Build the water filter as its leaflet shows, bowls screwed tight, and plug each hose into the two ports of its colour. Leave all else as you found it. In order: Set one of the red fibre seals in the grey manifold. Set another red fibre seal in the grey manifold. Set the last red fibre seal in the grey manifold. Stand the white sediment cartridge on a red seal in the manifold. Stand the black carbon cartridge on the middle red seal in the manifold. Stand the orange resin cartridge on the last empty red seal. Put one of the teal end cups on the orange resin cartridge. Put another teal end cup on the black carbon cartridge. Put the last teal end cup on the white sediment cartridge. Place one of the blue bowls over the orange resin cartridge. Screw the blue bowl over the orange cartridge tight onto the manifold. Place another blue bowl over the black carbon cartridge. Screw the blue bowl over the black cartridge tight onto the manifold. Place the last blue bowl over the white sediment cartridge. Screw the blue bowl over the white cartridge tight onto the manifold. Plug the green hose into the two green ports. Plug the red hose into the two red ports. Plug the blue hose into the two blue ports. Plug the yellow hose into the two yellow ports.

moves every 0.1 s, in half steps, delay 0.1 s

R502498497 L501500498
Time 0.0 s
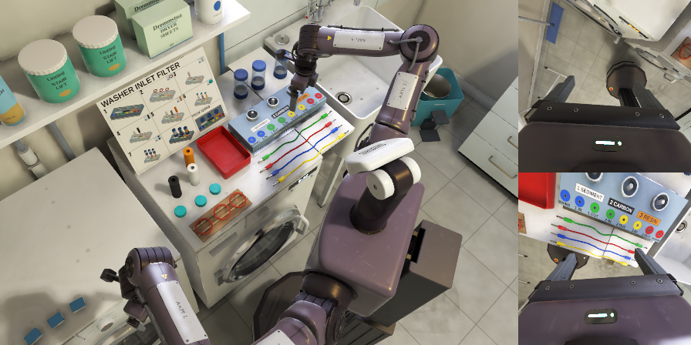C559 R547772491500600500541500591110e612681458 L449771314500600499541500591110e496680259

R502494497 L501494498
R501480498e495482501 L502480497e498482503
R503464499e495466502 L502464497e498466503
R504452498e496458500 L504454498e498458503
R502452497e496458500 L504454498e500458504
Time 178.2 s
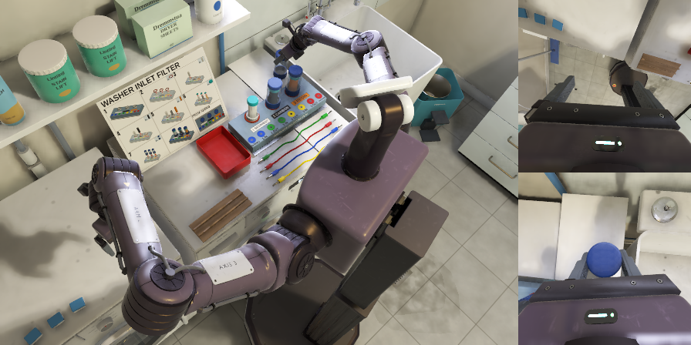C559 R535807574461587531563500578054e594714489 L431750352500600499560501580110e473661292

R478430462500488500500
R463430441500474500500e525454501
R457438433500468500500
R455448434500464500500
R458458437500462500500
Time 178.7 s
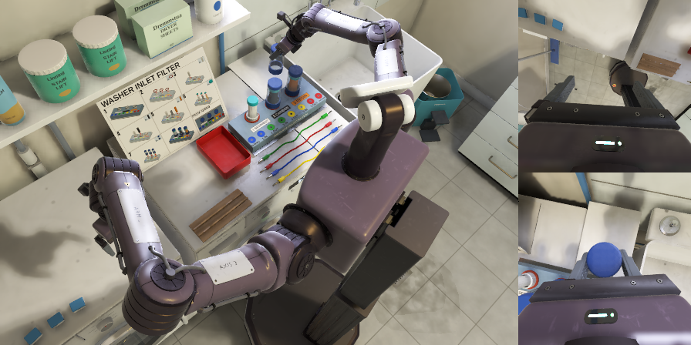C559 R528790563457587526550499587054e602703489 L431750352500600499560500580110e473661292

R461460442499462502500
R465460444499462502500
R467462442500462500500
R468462440500462500500
R468462440500462500500
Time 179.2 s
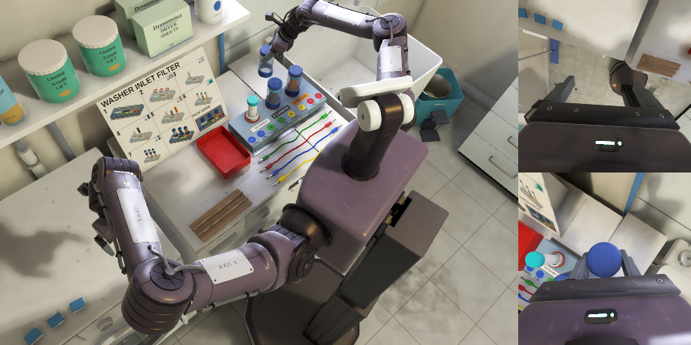C559 R517780548450586508516500599054e603698489 L431750352500600499560501580110e473661292

R468464438498462499500e475476501
R472464440498462499500
R475462436500462500500
R479464429500464500500
R483466422500464500500
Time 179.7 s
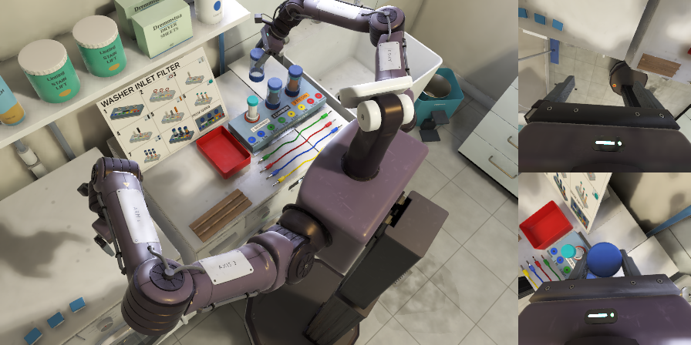C559 R508770531451587489479500598054e600692489 L431750352500600499560500580110e473661292

R490472416500464500500
R498482410500468500500
R505492412500476500500e511492497
R507510435500486500500e509498498
R506522464
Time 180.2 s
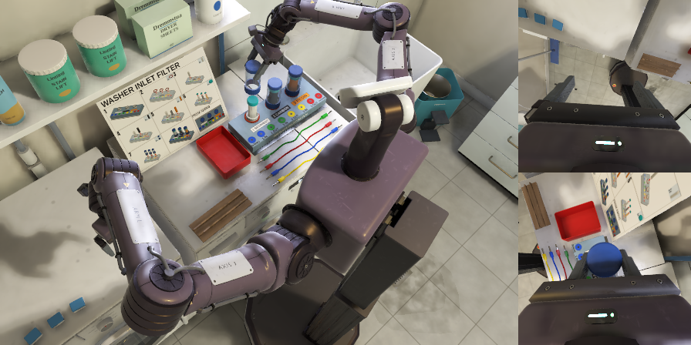C559 R505765509457587476451500587054e602689488 L431750352500600499560500580110e473661292

R505518485
hold
hold
R502498499
hold
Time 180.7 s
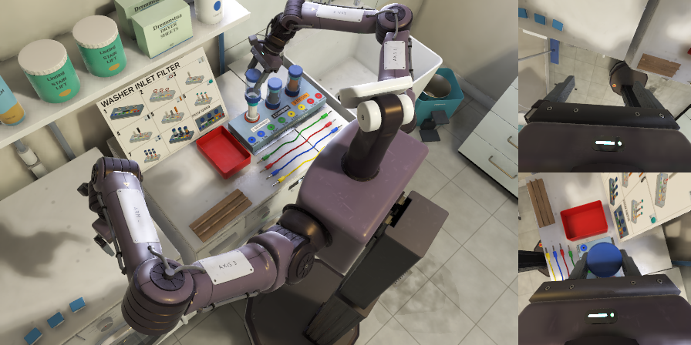C559 R506768504457587474449500586054e603690488 L431750352500600499560500580110e473661292

hold
hold
R504498499
hold
hold
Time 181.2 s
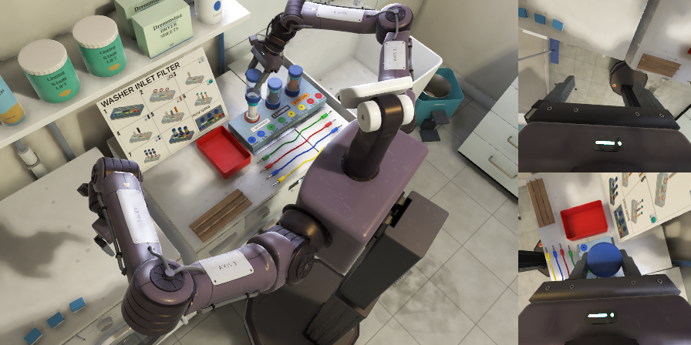C559 R506768504457587475449500586054e604690488 L431750352500600499560500580110e473661292

hold
R501516496
R499536496
R501550496
R501558498500500500500
R502566499
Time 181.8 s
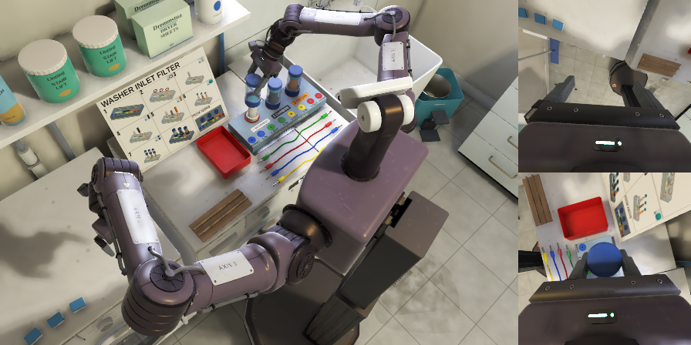C559 R506775504457587474449500586054e602693489 L431750352500600499560500580110e473661292

R503566497
R503552497
R502536499e479508500
R502524499
R501516498
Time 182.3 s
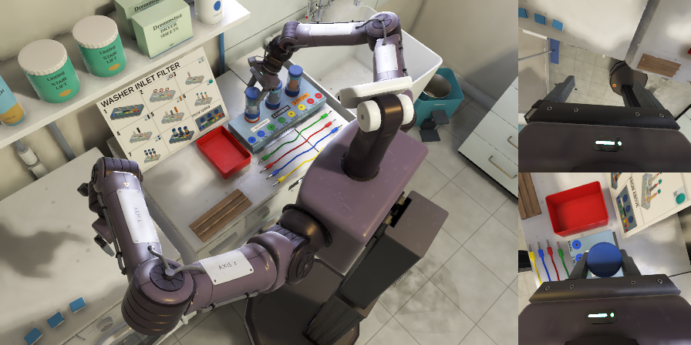C559 R506791504457587474449500586054e599698489 L431750352500600499560500580110e473661292

hold
R501506496
hold
hold
R499508496500500500511
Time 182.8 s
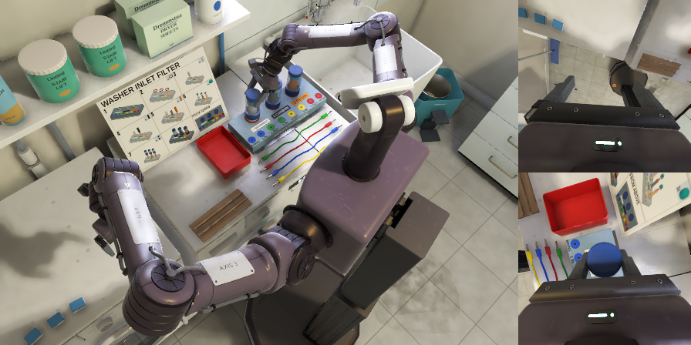C559 R506793504457587474449500586054e598698489 L431750352500600499560500580110e473661292

hold
hold
hold
R502496499502500499500
R505496497506500493500
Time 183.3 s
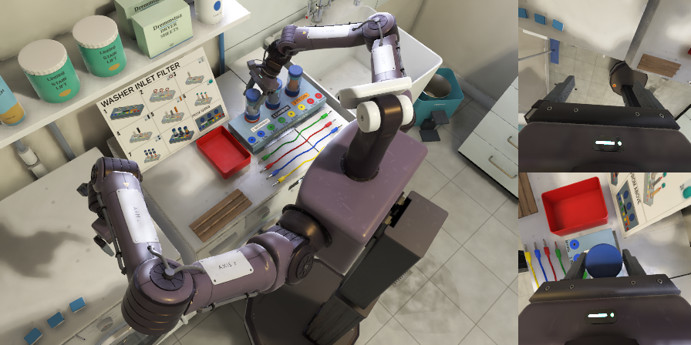C559 R506794504458587474449501586065e597699489 L431750352500600499560500580110e473661292

R506498500508500486500
R504500499513500479500e462494501
R504502501516500474500
R506502502517500472500
R506500502519500472500
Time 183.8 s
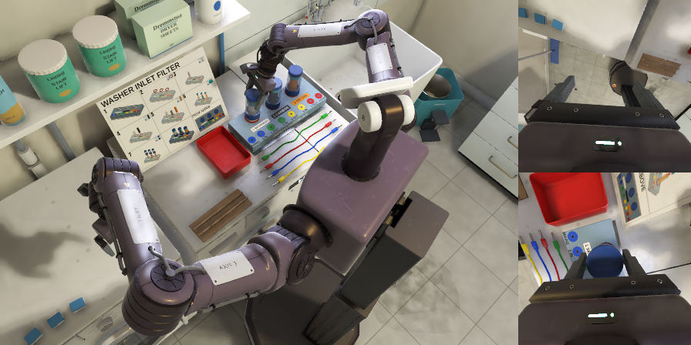C559 R507794504474595484449500586065e591697489 L431750352500600499560500580110e473661292

R508500500519500472500
R508498502517500472500e433494486
R506498502513500477500e445502488
R504498499509494484500
R504498499506466493500
